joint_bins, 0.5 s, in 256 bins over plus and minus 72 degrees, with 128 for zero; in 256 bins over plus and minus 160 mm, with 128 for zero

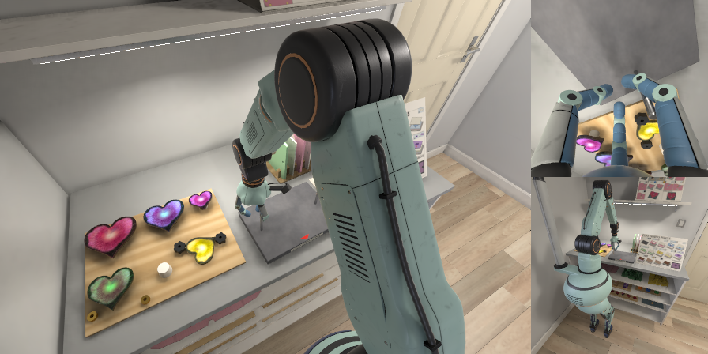R joints 0 28 111 0 35 -123, 457 -2 935, 1 0 -100, -55 84 0, 27, tips 0 -19 147, 26 -3 146, -17 10 147. Torso joints 308. Base. Head -27 46. Camera 41 171 1562, 62 -31 -72, -45 -89 0

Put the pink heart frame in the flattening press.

122 128 128 127 128 135 29 128 128 128 122 134 127 128 128 128 128 128 128 128 128 128
